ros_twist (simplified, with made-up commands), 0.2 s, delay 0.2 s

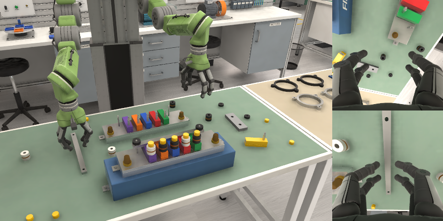R 571 -181 46, -1 0 -100, 24 -97 0, 33, tips 18 -24 146, 18 25 146, -18 24 147, -18 -24 147. L 458 290 165, 0 0 -100, -88 -47 0, 93, tips 18 55 147, 18 -54 147, -18 -54 147, -18 54 147. Base. Camera 1433 -18 680, -84 16 -52, 19 98 0

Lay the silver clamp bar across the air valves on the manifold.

right_twist: {linear: {x: -0.002, y: 0.002, z: -0.039}, angular: {x: 0.00, y: 0.00, z: 0.00}}
right_gripper: {position: 0.033}
right_thumb: {thumb_x: 0.000, thumb_y: 0.000, thumb_z: 0.000}
right_index: {index_x: 0.000, index_y: 0.000, index_z: 0.000}
right_middle: {middle_x: 0.000, middle_y: 0.000, middle_z: 0.000}
right_ring: {ring_x: 0.000, ring_y: 0.000, ring_z: 0.000}
left_twist: {linear: {x: 0.000, y: 0.000, z: 0.000}, angular: {x: 0.00, y: 0.00, z: 0.00}}
left_gripper: {position: 0.093}
left_thumb: {thumb_x: 0.000, thumb_y: 0.000, thumb_z: 0.000}
left_index: {index_x: 0.000, index_y: 0.000, index_z: 0.000}
left_middle: {middle_x: 0.000, middle_y: 0.000, middle_z: 0.000}
left_ring: {ring_x: 0.000, ring_y: 0.000, ring_z: 0.000}
cmd_vel: {linear: {x: 0.000, y: 0.000}, angular: {z: 0.00}}
